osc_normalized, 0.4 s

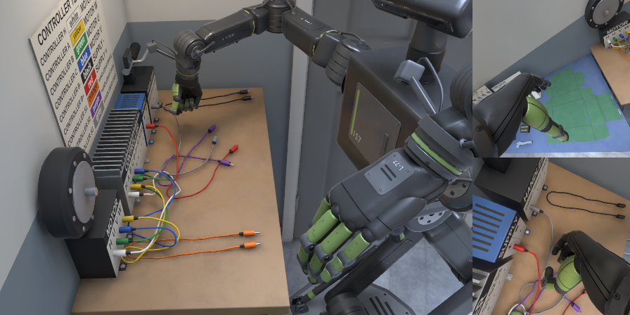R 450 -437 949, 40 40 -82, -31 -79 -54, 15, tips 17 26 106, 17 69 108, 6 44 74, -10 40 65, -21 39 59. L 330 337 1231, 0 -1 -100, -100 0 0, 96, tips 15 12 123, 21 -106 124, 4 -106 125, -13 -107 122, -28 -104 102. Base. Camera 541 625 1634, -19 -76 -63, -96 26 -2

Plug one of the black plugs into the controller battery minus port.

[-0.017, -0.041, -0.011, 0.011, -0.005, 0.000, 0.67, 0.000, 0.000, 0.000, 0.000, 0.000, 0.000, 0.000, 0.000, 0.000, 0.000, 0.000, 0.000, 0.000, 0.000, 0.000, -0.022, -0.054, 0.020, 0.007, -0.004, 0.000, -1.00, 0.000, 0.000, 0.000, 0.000, 0.000, 0.000, 0.000, 0.000, 0.000, 0.000, 0.000, 0.000, 0.000, 0.000, 0.000, -0.060, -0.172, -0.005]
